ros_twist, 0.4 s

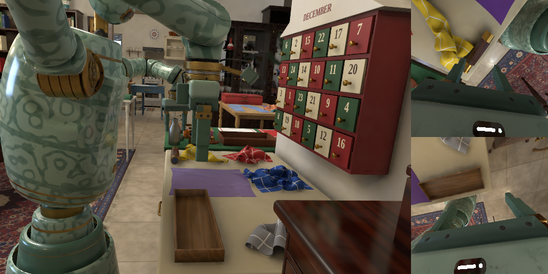R 396 -375 984, 0 1 -100, 0 -100 -1, 110. L 363 293 886, 0 0 -100, -94 -34 0, 62. Base. Camera 342 -908 1118, 12 97 -21, 99 -11 6

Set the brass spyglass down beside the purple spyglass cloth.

right_twist: {linear: {x: 0.000, y: 0.000, z: 0.000}, angular: {x: 0.00, y: 0.00, z: 0.00}}
right_gripper: {position: 0.110}
left_twist: {linear: {x: 0.001, y: -0.032, z: -0.060}, angular: {x: 0.00, y: -0.01, z: -0.55}}
left_gripper: {position: 0.062}
cmd_vel: {linear: {x: 0.000, y: 0.000}, angular: {z: 0.000}}
